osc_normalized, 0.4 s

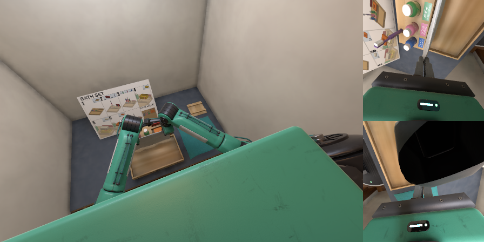R 524 -79 179, 20 14 -97, 98 2 20, 4. L 526 105 180, 20 27 -94, -98 -2 -21, 4. Base. Head -21 57. Camera 118 -26 889, 51 -20 -84, -36 -93 0

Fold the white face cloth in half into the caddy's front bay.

[-0.088, -0.001, -0.259, 0.000, -0.076, -0.008, 1.00, -0.082, -0.008, -0.256, -0.001, -0.073, -0.008, 1.00, 0.000, 0.000, 0.000, 0.000, 0.000]
